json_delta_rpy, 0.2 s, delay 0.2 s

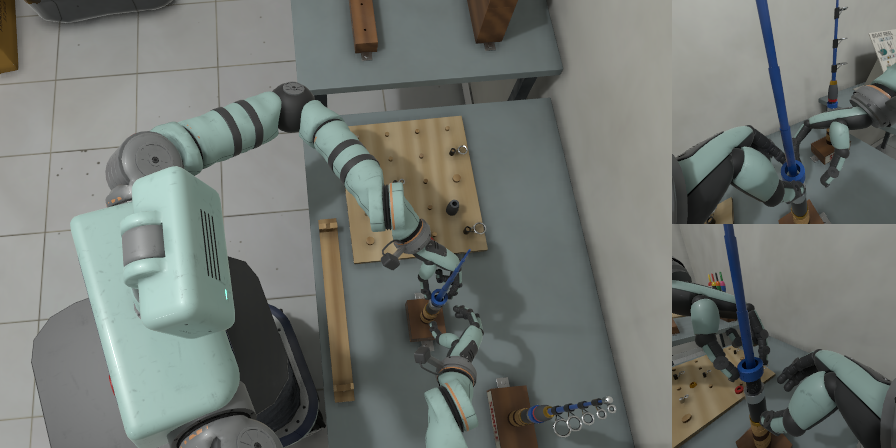R 490 -134 182, -8 70 -71, 99 12 0, 38, tips 13 14 104, 18 65 105, 3 65 106. L 488 -93 219, -21 -54 -82, -93 36 0, 14, tips 13 -21 105, 12 -58 106, 5 -37 57. Base. Camera 225 -274 1305, 12 32 -94, 93 -37 0

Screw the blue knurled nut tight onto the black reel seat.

{"right": {"position": {"x": -0.1, "y": 10.6, "z": -11.0}}, "left": {"position": {"x": 0.3, "y": -0.2, "z": -5.2}, "rotation": {"roll": 0.0, "pitch": 0.0, "yaw": 0.7}, "grip": 0.00}}
